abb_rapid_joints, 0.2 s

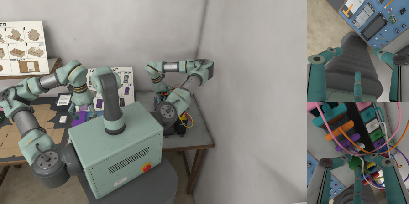R joints 118 73 -124 120 -133 119 1, 352 -452 193, -14 -27 -95, -99 -5 16, 35, tips 0 -26 147, 22 13 147, -22 13 147. L joints 96 12 -63 125 -123 140 21, 309 24 339, 0 0 -100, 74 -67 0, 81, tips 0 48 146, 42 -24 146, -42 -25 147. Torso joints 419. Base. Camera -411 144 1002, 62 -43 -66, -55 -83 2
T_ROB_R: MoveAbsJ [117.5,72.7,-124.0,120.2,-132.8,119.0,0.8], vmax, fine, tool0;
T_ROB_R: g_MoveTo 34.9;
T_ROB_R: Set_thumb [0.0,-25.5,146.9];
T_ROB_R: Set_index [22.2,12.6,146.7];
T_ROB_R: Set_middle [-21.9,12.8,147.0];
T_ROB_L: MoveAbsJ [96.0,12.4,-63.0,124.8,-122.5,140.3,21.2], vmax, fine, tool0;
T_ROB_L: g_MoveTo 81.1;
T_ROB_L: Set_thumb [0.0,48.5,146.3];
T_ROB_L: Set_index [41.8,-24.2,146.3];
T_ROB_L: Set_middle [-42.2,-24.6,146.5];
Set_torso [418.9];
Set_base [0.0,0.0,0.0];

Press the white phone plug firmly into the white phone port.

T_ROB_R: MoveAbsJ [117.4,72.7,-124.0,119.6,-132.9,118.8,0.2], vmax, fine, tool0;
T_ROB_R: g_MoveTo 26.0;
T_ROB_R: Set_thumb [0.0,-20.9,145.4];
T_ROB_R: Set_index [16.8,9.8,144.8];
T_ROB_R: Set_middle [-15.9,9.0,145.1];
T_ROB_L: g_MoveTo 81.3;
T_ROB_L: Set_thumb [0.0,48.8,146.3];
T_ROB_L: Set_index [42.0,-24.3,146.7];
T_ROB_L: Set_middle [-42.0,-24.5,146.9];
Set_base [0.0,-0.2,0.0];
